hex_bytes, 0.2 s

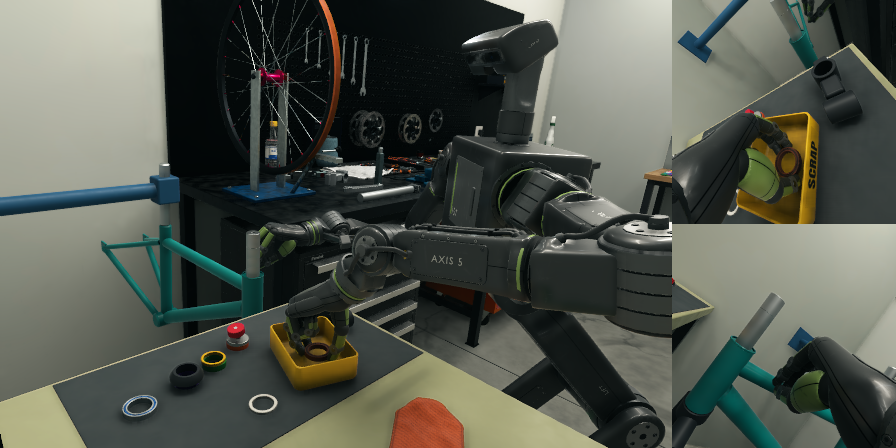R -156 397 982, -61 70 -38, -60 -72 -36, 0, tips 14 41 124, 21 51 126, 4 50 125, -12 51 122, -28 53 109. L -4 394 631, 1 100 0, 85 -1 -53, 34, tips 16 -21 124, 24 -70 126, 6 -70 126, -10 -43 56, -22 -42 51. Base. Camera 414, 2 28 96, 100 -6 0

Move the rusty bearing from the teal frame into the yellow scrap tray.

8037FE7F8800800800FFF80080080080080080080080080080080080080080080080480482B800800800CE2800800800800800800800800800800800800800800800800800800
